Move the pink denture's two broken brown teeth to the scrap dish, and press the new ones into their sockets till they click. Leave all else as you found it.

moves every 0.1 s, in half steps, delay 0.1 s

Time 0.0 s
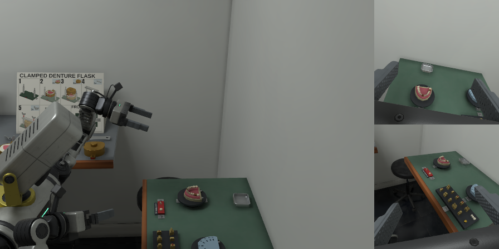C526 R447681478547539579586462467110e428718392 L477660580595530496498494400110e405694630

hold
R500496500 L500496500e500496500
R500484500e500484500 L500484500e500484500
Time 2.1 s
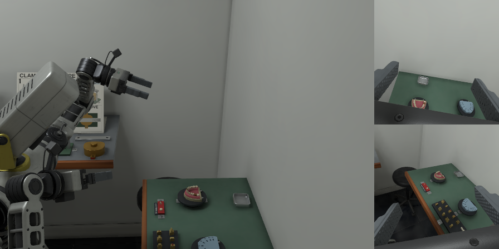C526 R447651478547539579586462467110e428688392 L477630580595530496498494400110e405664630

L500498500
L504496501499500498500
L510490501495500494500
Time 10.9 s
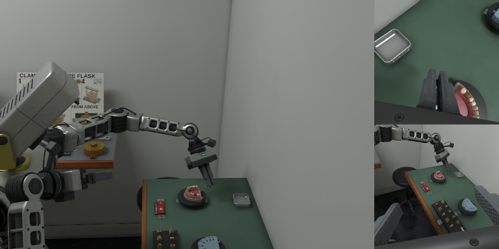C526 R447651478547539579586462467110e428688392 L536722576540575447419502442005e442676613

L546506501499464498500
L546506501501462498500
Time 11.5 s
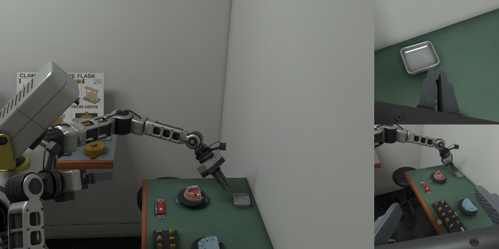C526 R447651478547539579586462467110e428688392 L552725576562572468452502412005e449675607

L543512503496464499500
L541518502498462499500
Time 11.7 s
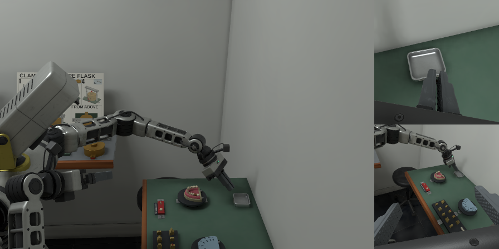C526 R447651478547539579586462467110e428688392 L556726576565571474461502408005e450675606

L537524501499462498500e533494460
L529524503499470498500e525498466
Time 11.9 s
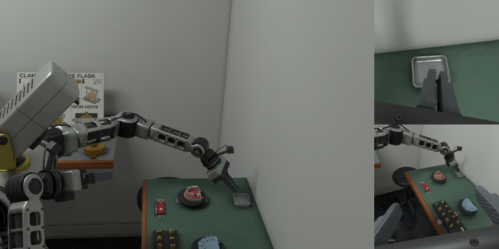C526 R447651478547539579586462467110e428688392 L560728577568571483474501403005e454675602

L516520503499480498500e513500479
L506518502
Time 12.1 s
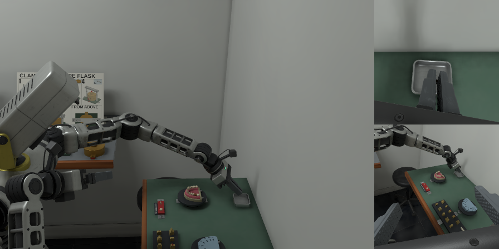C526 R447651478547539579586462467110e428688392 L564730577570570490486500401005e457674598

L502508501500496500500
hold
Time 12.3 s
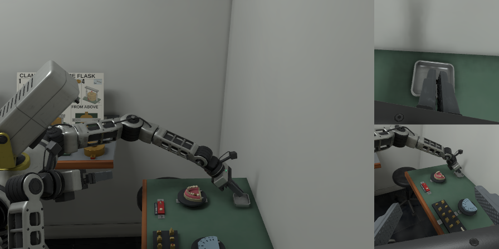C526 R447651478547539579586462467110e428688392 L564732577571570493490500401005e458675597

hold
hold
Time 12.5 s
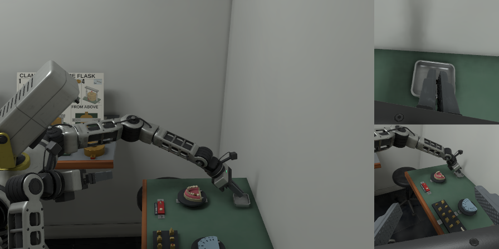C526 R447651478547539579586462467110e428688392 L564733577571570494491500400005e458675596

L508508500
L517516499
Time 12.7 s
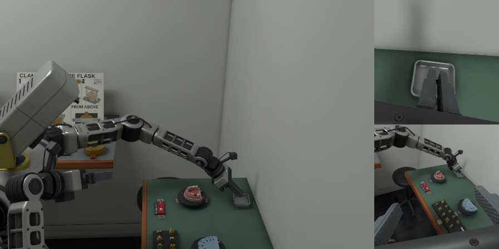C526 R447651478547539579586462467110e428688392 L564733577571570494491500400005e458675596

L520520498
L517516499
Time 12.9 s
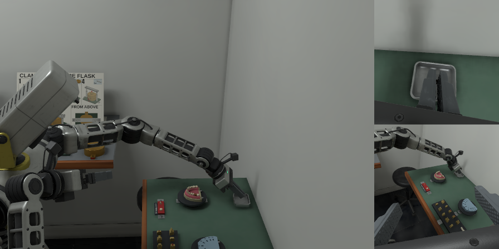C526 R447651478547539579586462467110e428688392 L566734577571570494491500400005e459676594

L510512501
L506508502500500500510
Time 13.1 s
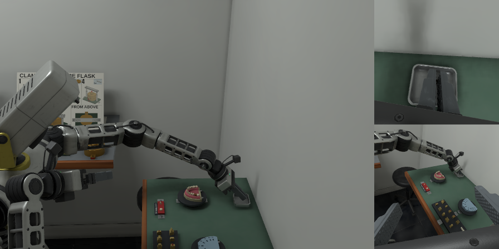C526 R447651478547539579586462467110e428688392 L568736577571570494491500400005e461679591

L502504499500500500509
hold
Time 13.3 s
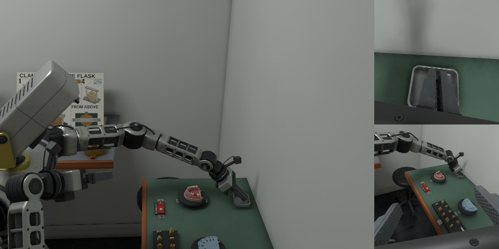C526 R447651478547539579586462467110e428688392 L569737577571570493491500400007e461679590

L500500500
hold
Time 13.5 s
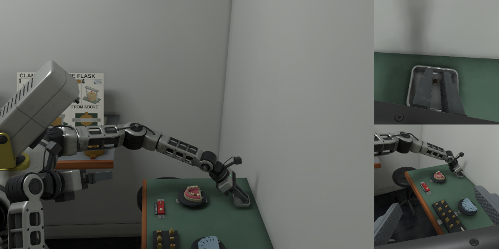C526 R447651478547539579586462467110e428688392 L569737577571570493491500400014e461679590

hold
L500490500
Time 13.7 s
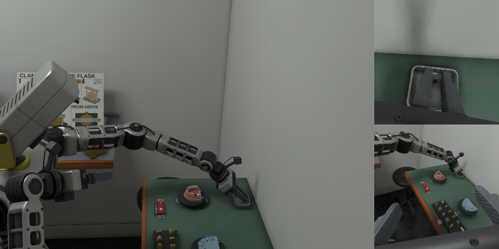C526 R447651478547539579586462467110e428688392 L569737577571570493491500400014e461679590

L498478501500500500510
L484470499499500502500
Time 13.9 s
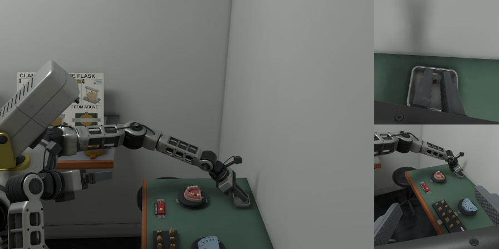C526 R447651478547539579586462467110e428688392 L569736577571570493491500400015e461679590

L466468496
L438466491501502504500
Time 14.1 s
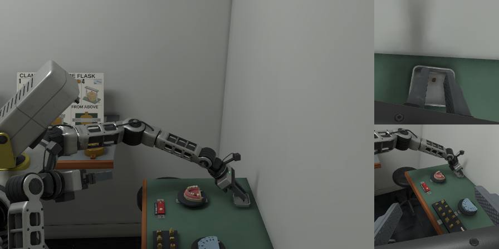C526 R447651478547539579586462467110e428688392 L565732576570571493491500400024e458674595

L414468486500502506500
L402472486500502506500
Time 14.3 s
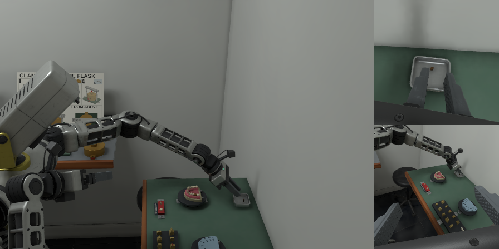C526 R448651478547539579586462467110e428688392 L559729576569572493490500401024e456672599

L398474485500502506500
L396476485500504506500e439478555
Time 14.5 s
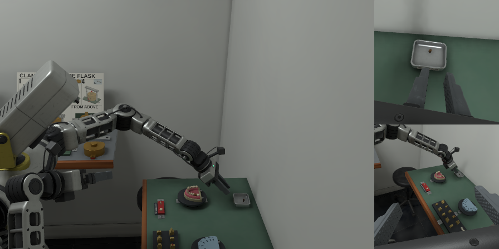C526 R447651478547539579586462467110e428688392 L548726574568573493489500401024e450669607

L398480483500504506500
L404492485500502506500
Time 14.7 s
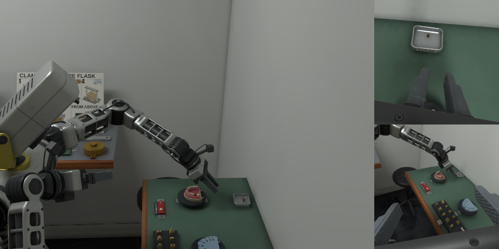C526 R447651478547539579586462467110e428688392 L537723572567574492488500401024e443666613

L420500488500502506500
L448510492
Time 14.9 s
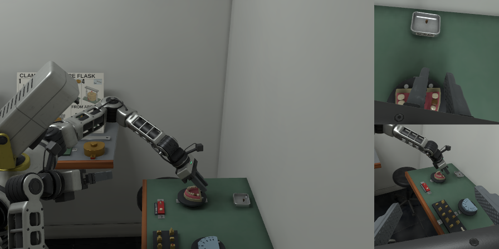C526 R447651478547539579586462467110e428688392 L527722571565575492488500401024e437666618

L476516497
L492514500
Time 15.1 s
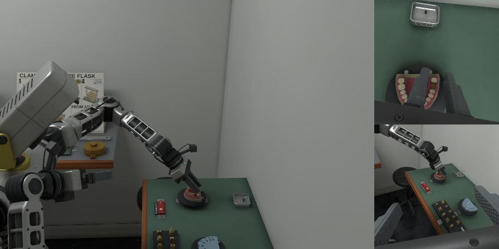C526 R447651478547539579586462467110e428688392 L522723570564576492487500401024e433667620

L498506499
hold
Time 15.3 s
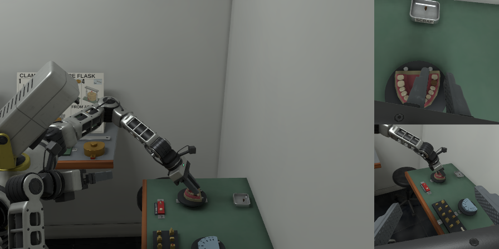C526 R447651478547539579586462467110e428688392 L522725570564576492487500401024e433667620

hold
L500506500
L499512502
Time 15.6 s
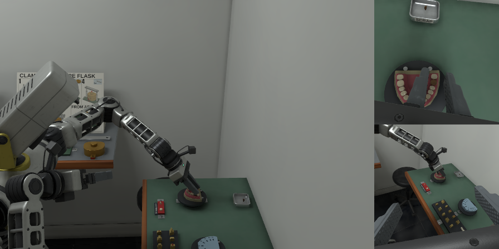C526 R447651478547539579586462467110e428688392 L522725570564576492487500401024e433667620

L501514502
L502512501
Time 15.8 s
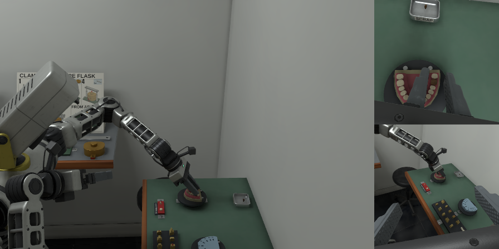C526 R447651478547539579586462467110e428688392 L522726570564576492487500401024e433668620

L500510500
L500506500
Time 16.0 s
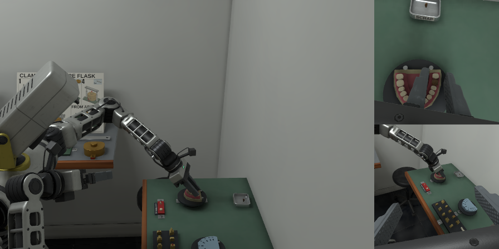C526 R447651478547539579586462467110e428688392 L522727570564576492487500401024e433668620

L500502500
hold
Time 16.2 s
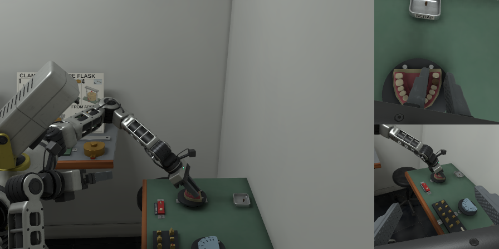C526 R447651478547539579586462467110e428688392 L522728570564576492487500401024e433668620

hold
L500500500500500500476
hold
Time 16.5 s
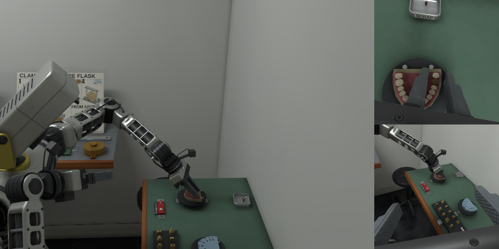C526 R447651478547539579586462467110e428688392 L522728570564576492487500401024e433668620

hold
hold
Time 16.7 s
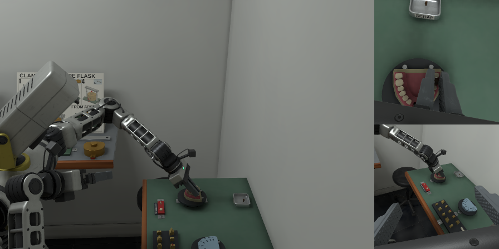C526 R447651478547539579586462467110e428688392 L522728570564576492487500401008e433668620

L500498500
L500494500
L500486500
L500478500
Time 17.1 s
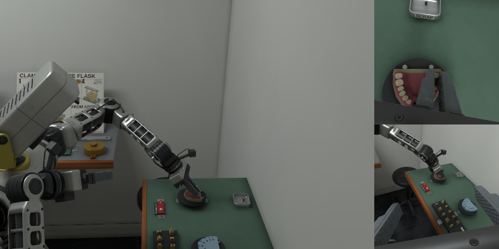C526 R447651478547539579586462467110e428688392 L522727570564576492487500401008e433668620

L508478502
L522478505
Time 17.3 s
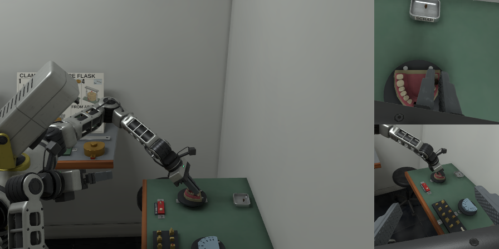C526 R447651478547539579586462467110e428688392 L522725570564576492487500401008e433667620

L546484508501500498500
L572494512500500494500e540488473
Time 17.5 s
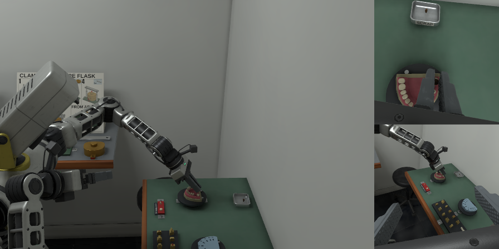C526 R447651478547539579586462467110e428688392 L524723571564576492487500401008e434667620

L590506515500500494500e551494463
L597510517500500494500e555506458
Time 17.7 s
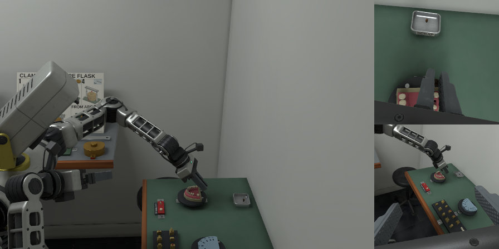C526 R447651478547539579586462467110e428688392 L531723572565575492487500401008e438666617

L597516517498500493500e556512453
L595520517499498491500e558518447
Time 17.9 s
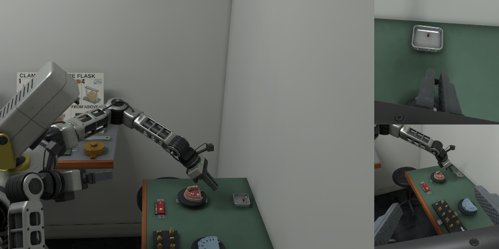C526 R447651478547539579586462467110e428688392 L542723574566574491487500401008e444666612

L588526514e551526444
L572534512500500494500e546530447
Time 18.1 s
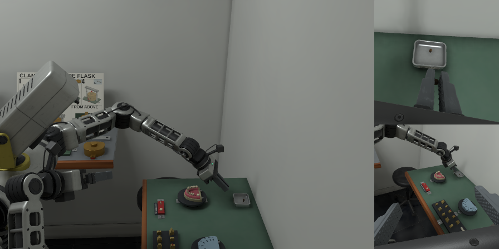C526 R447651478547539579586462467110e428688392 L555726576569572491487500401008e453670604

L547534510
L523526507
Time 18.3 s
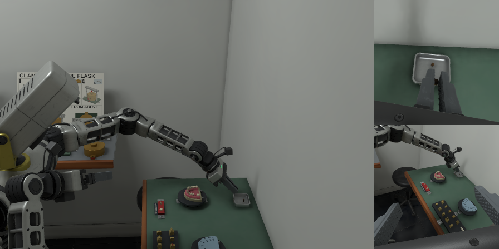C526 R447651478547539579586462467110e428688392 L561730577570571491487500401008e456673599

L508516502
hold
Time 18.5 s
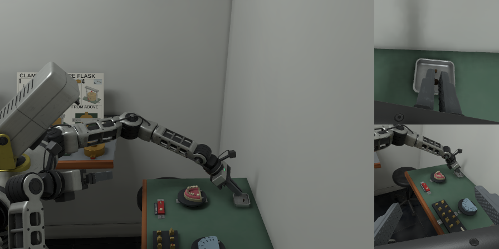C526 R447651478547539579586462467110e428688392 L563732577570571491487500401008e457674598

hold
L498502499
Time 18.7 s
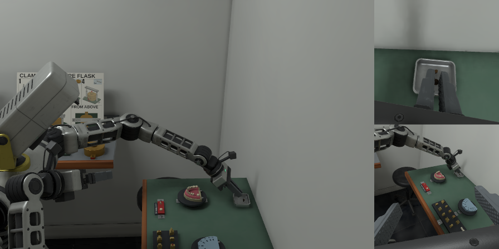C526 R447651478547539579586462467110e428688392 L563733577571570491487500401008e457674598

hold
hold
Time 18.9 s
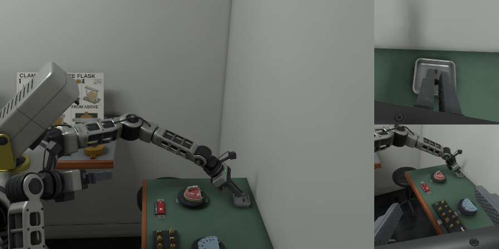C526 R447651478547539579586462467110e428688392 L563733577571570491487500401008e457674598

L502508501
L502514501
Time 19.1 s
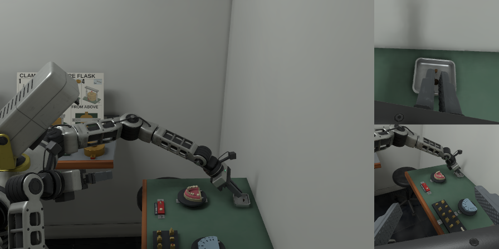C526 R447651478547539579586462467110e428688392 L563733577571570491487500401008e457674598

L502518499
L502516501
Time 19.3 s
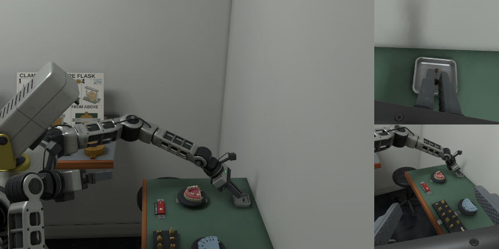C526 R447651478547539579586462467110e428688392 L563734577570570491487500401008e457675597

L500512500
L500508500500500500510
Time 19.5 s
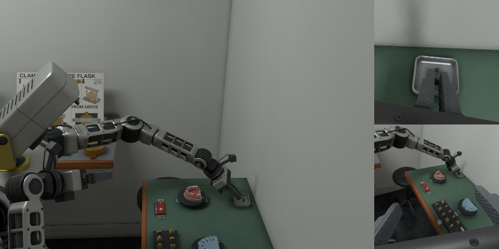C526 R447651478547539579586462467110e428688392 L564736577570570491487500401008e457676597

L500504500500500500509
hold
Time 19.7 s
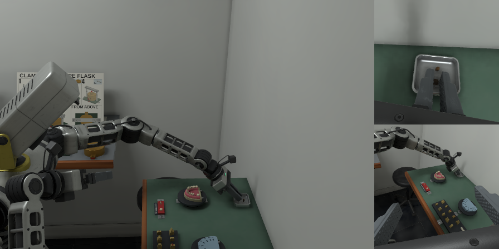C526 R447651478547539579586462467110e428688392 L564737577570570491487500401018e458676597

L500500500
hold
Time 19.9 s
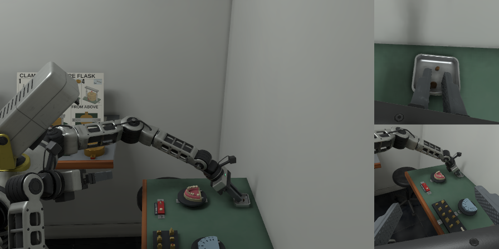C526 R447651478547539579586462467110e428688392 L564737577571570491487500401017e458677596

hold
hold
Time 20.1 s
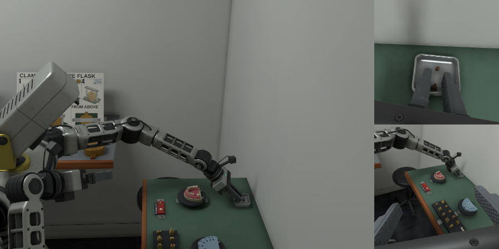C526 R447651478547539579586462467110e428688392 L564737577571570491487500401017e458677596

hold
hold
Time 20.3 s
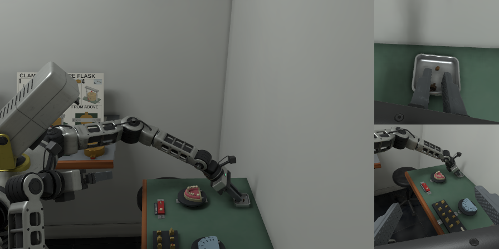C526 R447651478547539579586462467110e428688392 L564737577571570491487500401017e458677596

L500490500
L500478500500502500503
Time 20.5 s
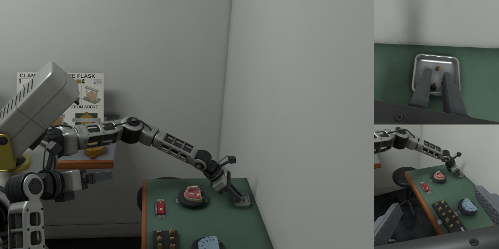C526 R447651478547539579586462467110e428688392 L564737577570570491487500401017e458677596

L492466498500508500500
L480462496502518501500
